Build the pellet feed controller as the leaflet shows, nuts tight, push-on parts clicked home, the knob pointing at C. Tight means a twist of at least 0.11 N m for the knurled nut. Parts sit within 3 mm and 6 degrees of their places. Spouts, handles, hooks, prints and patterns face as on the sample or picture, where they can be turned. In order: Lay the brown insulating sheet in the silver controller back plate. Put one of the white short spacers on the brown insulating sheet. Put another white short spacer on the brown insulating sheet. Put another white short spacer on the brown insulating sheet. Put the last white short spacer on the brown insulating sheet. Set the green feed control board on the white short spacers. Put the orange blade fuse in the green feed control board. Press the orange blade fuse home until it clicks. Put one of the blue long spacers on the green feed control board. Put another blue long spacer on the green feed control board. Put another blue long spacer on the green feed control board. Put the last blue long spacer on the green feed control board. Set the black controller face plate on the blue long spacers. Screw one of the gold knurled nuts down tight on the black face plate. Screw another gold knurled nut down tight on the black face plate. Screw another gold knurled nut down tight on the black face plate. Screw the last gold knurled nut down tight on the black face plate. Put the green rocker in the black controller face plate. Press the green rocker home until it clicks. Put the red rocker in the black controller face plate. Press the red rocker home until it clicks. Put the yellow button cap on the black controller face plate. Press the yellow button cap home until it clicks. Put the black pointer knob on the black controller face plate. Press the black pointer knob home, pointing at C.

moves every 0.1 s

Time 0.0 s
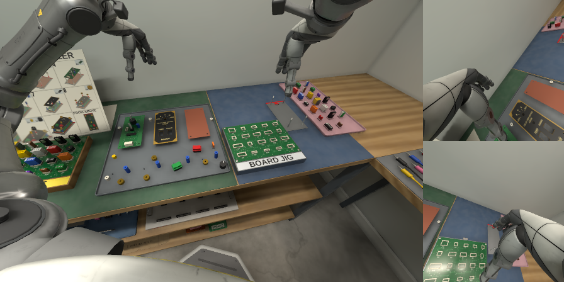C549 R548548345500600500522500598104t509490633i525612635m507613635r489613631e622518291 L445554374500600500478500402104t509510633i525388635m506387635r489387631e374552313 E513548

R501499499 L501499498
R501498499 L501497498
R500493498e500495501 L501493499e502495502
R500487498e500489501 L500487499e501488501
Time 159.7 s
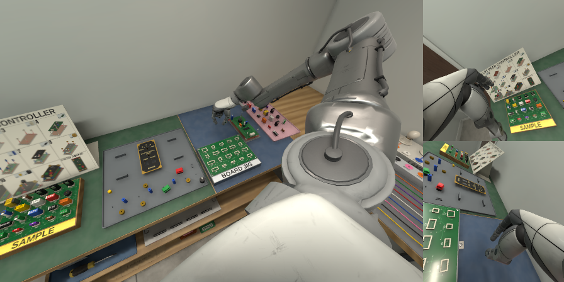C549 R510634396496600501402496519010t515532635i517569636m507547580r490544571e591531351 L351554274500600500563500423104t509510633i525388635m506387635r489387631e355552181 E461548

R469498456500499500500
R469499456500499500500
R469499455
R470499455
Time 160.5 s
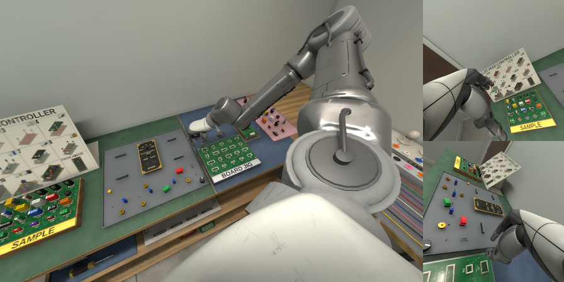C549 R483633358496600501402496518010t515532635i517569636m507547580r490544571e578529358 L351554274500600500563500423104t509510633i525388635m506387635r489387631e355552181 E461548

R470499456
R470499456e461509514
R470499455e457509514
R471500456500499501500e454511512
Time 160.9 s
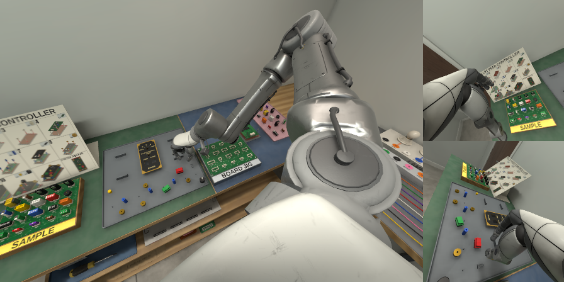C549 R470633339496600501402496517010t515532635i517569636m507547580r490544571e562533364 L351554274500600500563500423104t509510633i525388635m506387635r489387631e355552181 E461548

R474506461
R479514468
R487520479
R495520490
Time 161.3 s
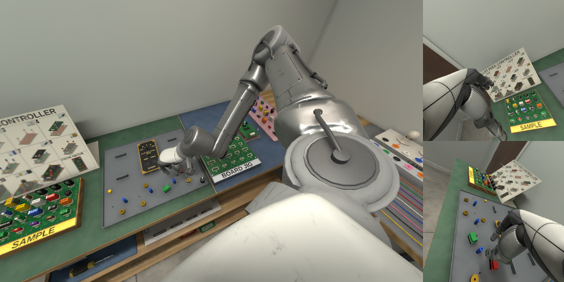C549 R461639326496600501401496517010t515532635i517569636m507547580r490544571e547542367 L351554274500600500563500423104t509510633i525388635m506387635r489387631e355552181 E461548

R500513497
hold
hold
R501499499
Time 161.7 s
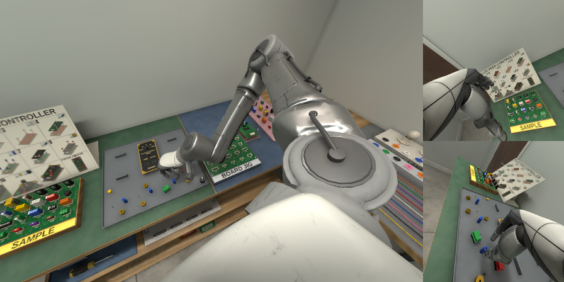C549 R460642325496600501401495517010t515532635i517569636m507547580r490544571e545545367 L351554274500600500563500423104t509510633i525388635m506387635r489387631e355552181 E461548

hold
hold
R502500500
R502500501
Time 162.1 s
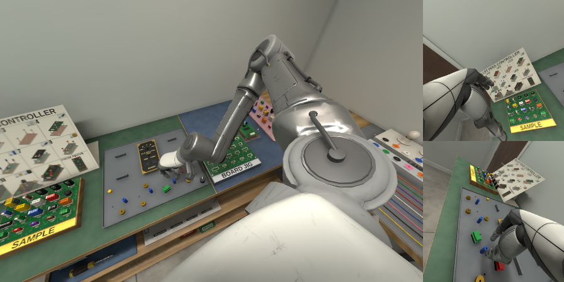C549 R460642325496600501401495517010t515532635i517569636m507547580r490544571e546546367 L351554274500600500563500423104t509510633i525388635m506387635r489387631e355552181 E461548

hold
hold
hold
R501508499e495505501
R502516500
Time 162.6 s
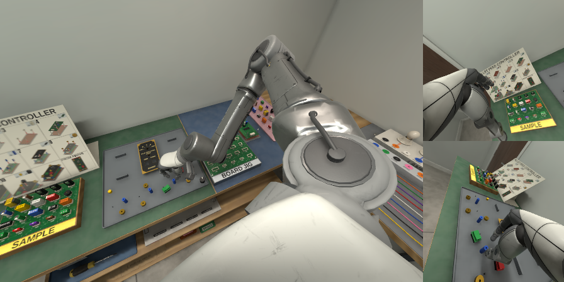C549 R460644326496600501401495517010t515532635i517569636m507547580r490544571e545546367 L351554274500600500563500423104t509510633i525388635m506387635r489387631e355552181 E461548

R501517500
R501514500
R501510500500500500500
R502508499
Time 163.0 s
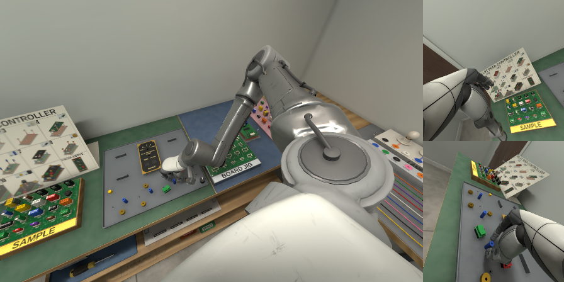C549 R460651326496600501401496517010t515532635i517569636m507547580r490544571e545552367 L351554274500600500563500423104t509510633i525388635m506387635r489387631e355553181 E461548

R501504499
hold
hold
hold
Rt501504500i500495500
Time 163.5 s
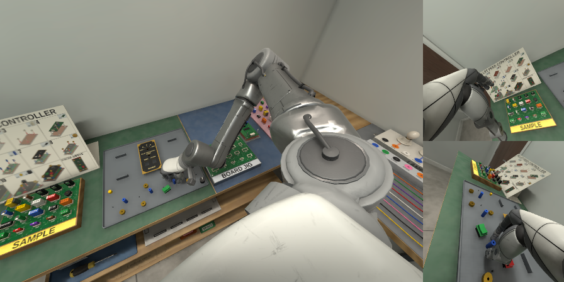C549 R460652326496600501401496516010t515532635i517569636m507547580r490544571e545554367 L351554274500600500563500423104t509510633i525388635m506387635r489387631e355553181 E461548

Rt501506500i500493500
Ri501493500
Rt501505500i501493500
Ri501494500
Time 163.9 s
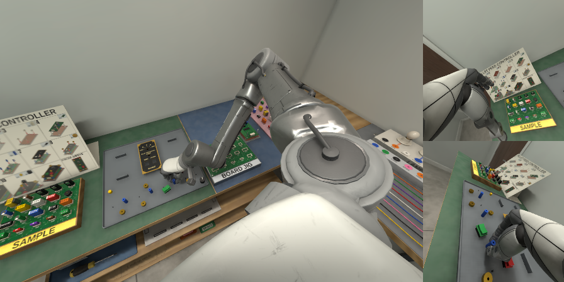C549 R460652326496600501401496516001t516537635i517563637m507547580r490544571e545554367 L351554274500600500563500423104t509510633i525388635m506387635r489387631e355553181 E461548

Rt501505499i501494498m500500499
Rt501508497i501491496m500500497r500500497
Rt501508497m500500496
Rt501511497i501489497r500500497
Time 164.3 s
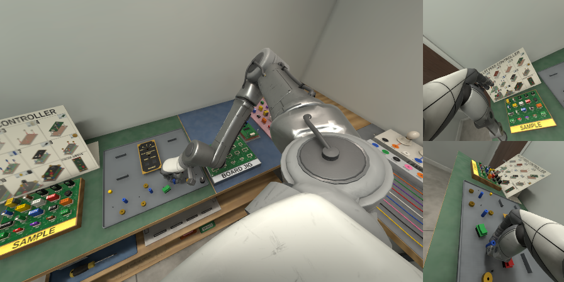C549 R460652326496600501401496517001t516537634i517561636m507547577r490544568e545554367 L351554274500600500563500423104t509510633i525388635m506387635r489387631e355553181 E461548

Rt501510498m500500497r500500497
Rt501510498m500500497r500500497
hold
Rt501510497m500500497r500501497
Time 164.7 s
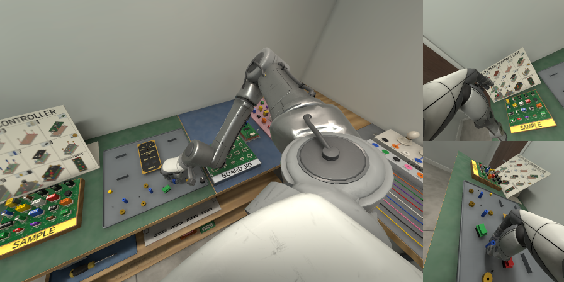C549 R460652326496600501401496516000t516538635i517561637m507547574r490544565e545553367 L351554274500600500563500423104t509510633i525388635m506387635r489387631e355553181 E461548

R501497499
R501492499t501510497m500500497r500501498
R501486500t501510497m500501497r500501498
R501479500e499479501
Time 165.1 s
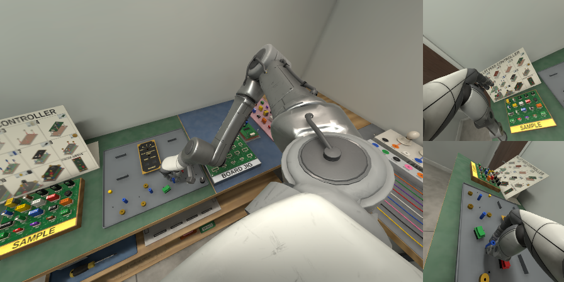C549 R460648326496600501401496516001t516538635i517561637m507548570r489545562e545551367 L351554274500600500563500423104t509510633i525388635m506387635r489387631e355552181 E461548

R503471502
R506462506
R514465515500501499500
R524477527e536471492
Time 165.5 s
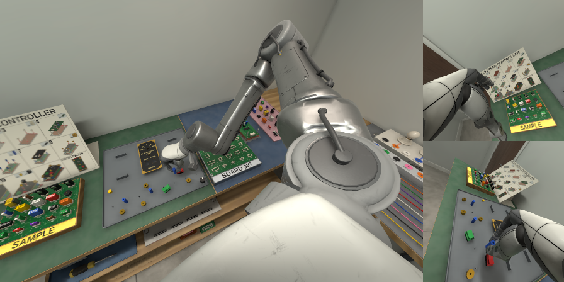C549 R465634331496600501402496517001t516538635i517561637m507548570r489545562e551537367 L351554274500600500563500423104t509510633i525388635m506387635r489387631e355552181 E461548

R531489536500502500500e544478490
R533496540500502500500
R533499541500502500500
R533500540500502500500
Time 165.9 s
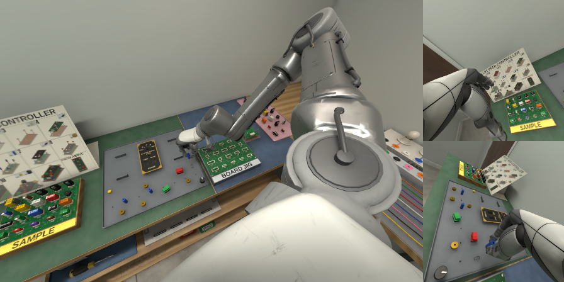C549 R478632348496600501402496520001t516538635i517561637m507548570r489545562e570531361 L351554274500600500563500423104t509510633i525388635m506387635r489387631e355552181 E461548

R533499540500503500500
R533499540500503500500
R533500540500502500500
R533500539500502499500
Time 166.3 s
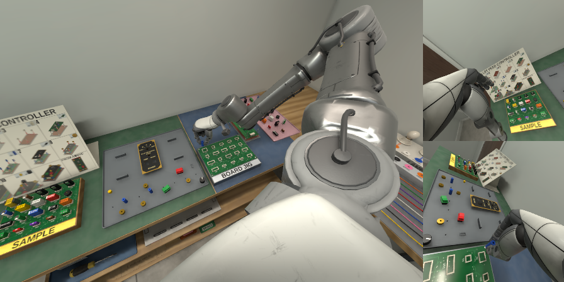C549 R492632365496600501403496523001t516538635i517561637m507548570r489545562e585529354 L351554274500600500563500423104t509510633i525388635m506387635r489387631e355552181 E461548

R533499539500503499500
R532499540
R532499539501502500500
R533500539501503500500
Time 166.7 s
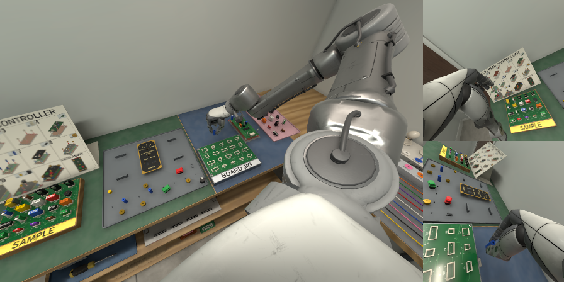C549 R506632383496600501404496527001t516538635i517561637m507548570r489545562e593528349 L351554274500600500563500423104t509510633i525388635m506387635r489387631e355552181 E461548

R533500539500503500500
R532499540500502500500
R532499540500502500500e502506500
R532499539501502499500e501508501
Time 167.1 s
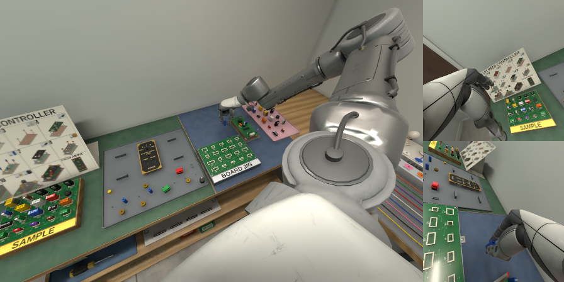C549 R520632400496600501405496530001t516538635i517561637m507548570r489545562e596529348 L351554274500600500563500423104t509510633i525388635m506387635r489387631e355552181 E461548

R533500539501503499500e498507503
R533499539
R532499539501502500500
R532499539501502500500
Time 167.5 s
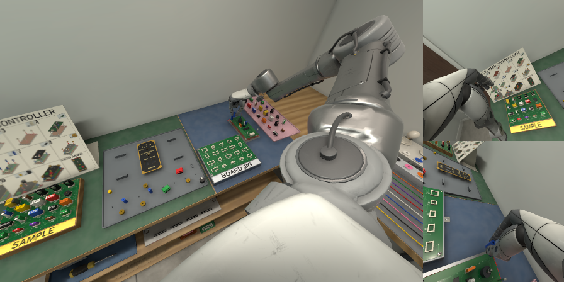C549 R534632418496600501406496533001t516538635i517561637m507548570r489545562e594532349 L351554274500600500563500423104t509510633i525388635m506387635r489387631e354552181 E461548

R531499537500503500500
R528499534
R523502528501502499500
R516507519
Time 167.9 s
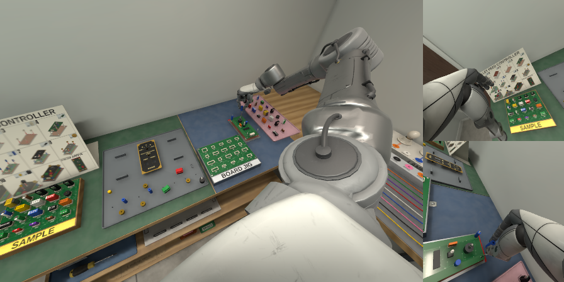C549 R545633432496600501407496535001t516538635i517561637m507548570r489545562e590538353 L351554274500600500563500423104t509510633i525388635m506387635r489387631e354552180 E461548

R509508510
hold
hold
R500498498
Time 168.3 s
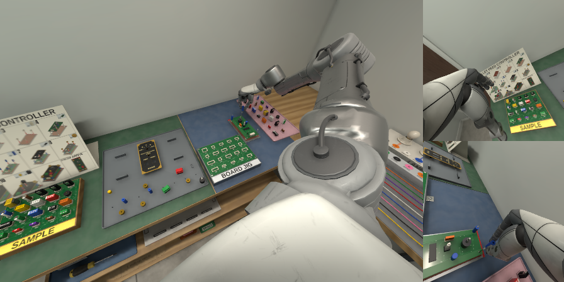C549 R547635434497600502407496536001t516538635i517561637m507548570r489545562e588541354 L351554274500600500563500423104t509510633i525388635m506387635r489387631e354552180 E461548

hold
R500501499
R500505499
R500506498500500501500
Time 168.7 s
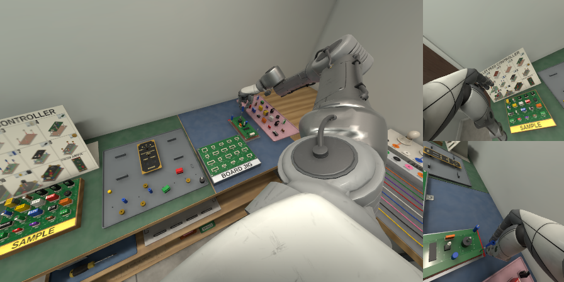C549 R547637434496600501407496536001t516538635i517561637m507548570r489545562e588542354 L351554274500600500563500423104t509510633i525388635m506387635r489387631e354552181 E461548

R500505498
R500503498
R500501498
R499500499
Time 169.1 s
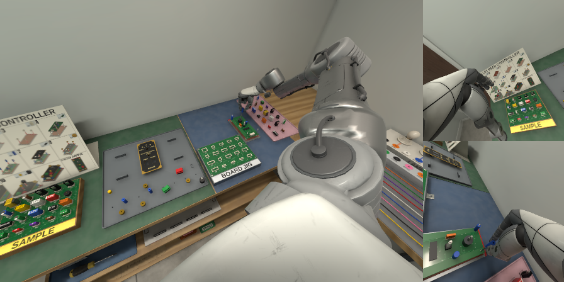C549 R547638434496600501407496536001t516538635i517561637m507548570r489545562e588544355 L351554274500600500563500423104t509510633i525388635m506387635r489387631e354552181 E461548

R498500499
R498501499
R500501499
hold
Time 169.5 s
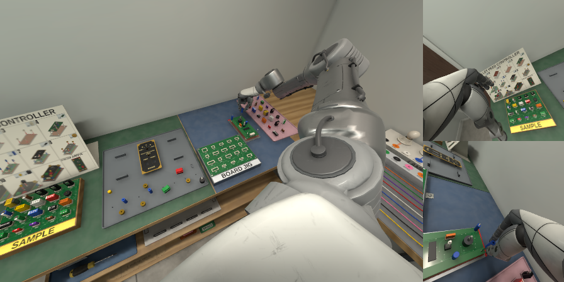C549 R546639434496600501407496536001t516538635i517561637m507548570r489545562e587545355 L351554274500600500563500423104t509510633i525388635m506387635r489387631e354552180 E461548

hold
hold
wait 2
R499498498
R499498497
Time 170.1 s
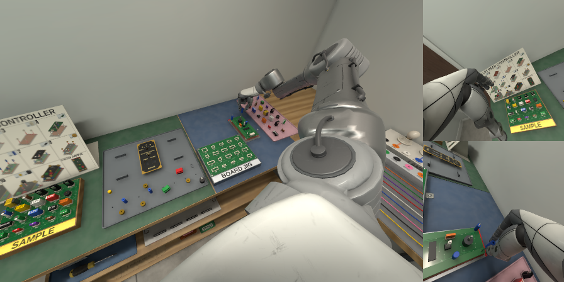C549 R546639434496600501407496536001t516538635i517561637m507548570r489545562e587544355 L351554274500600500563500423104t509510633i525388635m506387635r489387631e354552181 E461548

hold
hold
R500498499
R500499499
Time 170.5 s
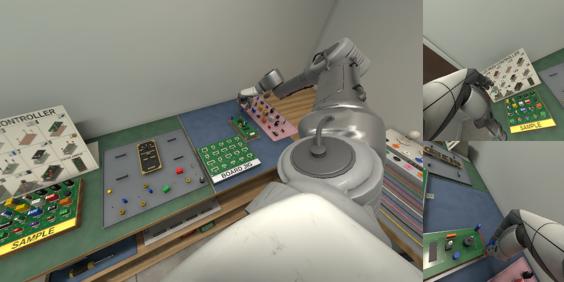C549 R546639433496600502407496536001t516538635i517561637m507548570r489545562e587544355 L351554274500600500563500423104t509510633i525388635m506387635r489387631e354552181 E461548

R500505499
R500511498
R500514498
R500513498
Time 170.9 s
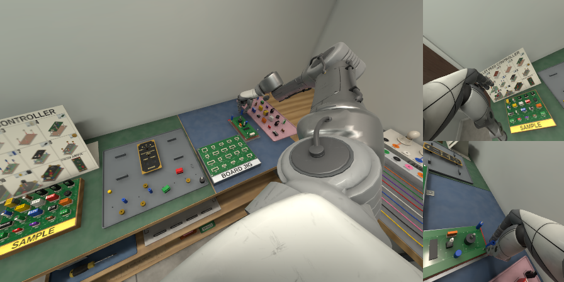C549 R546643434496600501407496536001t516537635i517561637m507548570r489545562e586547355 L351554274500600500563500423104t509510633i525388635m506387635r489387631e354552181 E461548

R500510498
R500507498
R499503498
hold
